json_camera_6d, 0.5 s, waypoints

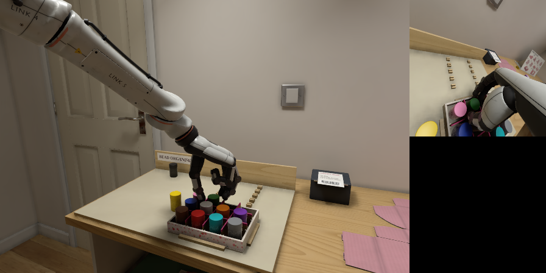R 26 170 735, 2 98 22, 94 -9 33, 46, tips 21 31 177, 34 98 178, 9 99 178, -14 57 88, -30 55 79. Base. Camera 410, -2 -98 -22
{"arm": {"position": [0.026, 0.170, 0.735], "rotation": [-0.338, -0.197, 0.920, 0.941, -0.093, 0.326], "gripper": 0.046, "thumb": [0.021, 0.031, 0.177], "index": [0.034, 0.098, 0.178], "middle": [0.009, 0.099, 0.178], "ring": [-0.014, 0.057, 0.088], "little": [-0.030, 0.055, 0.079]}, "base": [0.000, 0.000, 0.000]}

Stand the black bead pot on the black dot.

{"arm": {"position": [-0.008, 0.130, 0.795], "rotation": [-0.283, -0.207, 0.936, 0.959, -0.086, 0.271], "gripper": 0.047, "thumb": [0.021, 0.032, 0.177], "index": [0.034, 0.099, 0.178], "middle": [0.008, 0.101, 0.178], "ring": [-0.014, 0.057, 0.093], "little": [-0.030, 0.055, 0.084]}, "base": [0.000, 0.000, 0.000]}
